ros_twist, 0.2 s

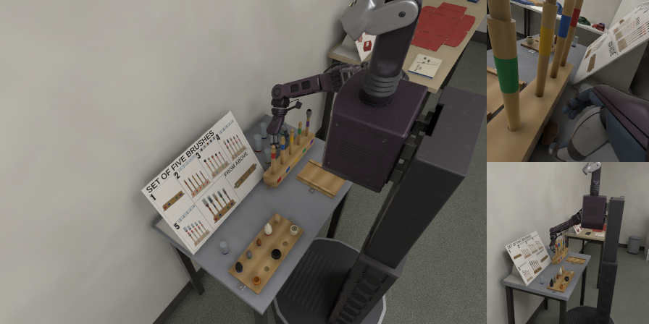R 381 -236 49, -40 3 -92, 14 99 -2, 44, tips 12 11 105, 20 67 105, 5 68 105, -8 34 55, -18 33 50. Base. Camera -38 584 1058, 39 -50 -77, -84 -54 -7

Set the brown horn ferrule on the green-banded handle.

twist: {linear: {x: -0.029, y: 0.002, z: -0.066}, angular: {x: 0.05, y: -0.01, z: 0.00}}
gripper: {position: 0.044}
thumb: {thumb_x: 0.000, thumb_y: 0.000, thumb_z: 0.000}
index: {index_x: 0.000, index_y: 0.000, index_z: 0.000}
middle: {middle_x: 0.000, middle_y: 0.000, middle_z: 0.000}
ring: {ring_x: 0.000, ring_y: 0.000, ring_z: 0.000}
little: {little_x: 0.000, little_y: 0.000, little_z: 0.000}
cmd_vel: {linear: {x: 0.000, y: 0.000}, angular: {z: 0.00}}
